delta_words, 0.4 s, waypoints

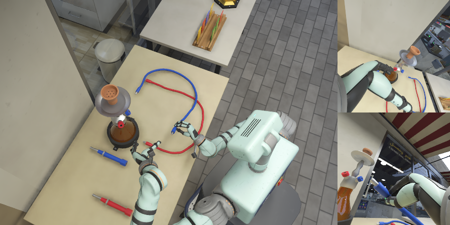R 46 1347 613, -89 26 37, -2 -85 53, 8, tips 13 27 105, 18 48 106, 4 48 107. L -79 1023 398, 33 40 86, 89 -43 -15, 81, tips 13 10 103, 18 -89 104, 3 -89 105. Base. Camera 2260, 0 89 46, 100 0 0

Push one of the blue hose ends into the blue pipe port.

R left 29 up 46 near 7 tipaway 7 cw 11 tipleft 9 close 8t508550464i497466478m500478488 L right 0 tipaway 0
